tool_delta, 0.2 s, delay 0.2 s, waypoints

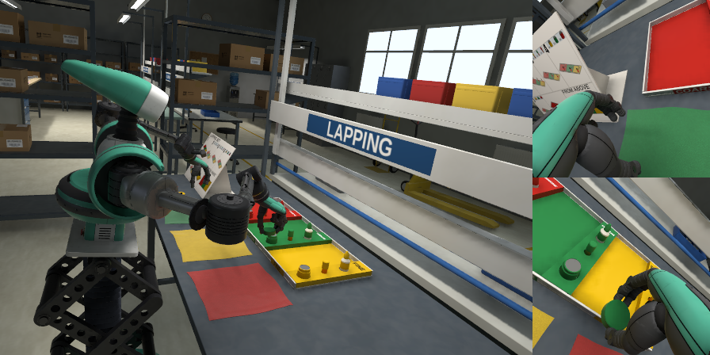R 67 509 1149, 0 100 0, 90 0 44, 37, tips 15 19 124, 24 71 126, 6 71 125, -10 43 56, -22 42 51. L -250 516 1596, -1 100 0, -54 0 -84, 68, tips 15 -5 124, 24 -88 125, 6 -89 125, -10 -40 66, -22 -39 59. Base. Camera 1491, 3 27 96, 99 -11 0

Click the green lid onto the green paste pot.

R529521505500500500486t501511498i499494498m500496499r500499500l500500500 L420474507500500485501t500500500i500501500m500500500r500500500l500500500 B500500500
